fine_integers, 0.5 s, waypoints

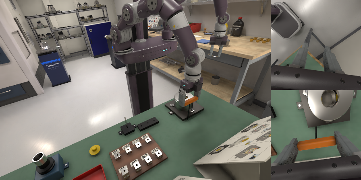R 500 -46 982, 1 0 -100, -1 100 0, 90. L 295 388 1060, -1 0 -100, 78 62 -1, 40. Base. Camera 874 -485 1420, -78 32 -54, 45 89 -12
50036,-4597,98244,-170,31340,33,8977,29541,38818,106041,-13588,-28261,52,4000,0,0,0

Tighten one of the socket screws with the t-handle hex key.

50497,-4636,101563,-142,31401,100,8567,29536,38832,106044,-13588,-28260,46,4000,0,22,5
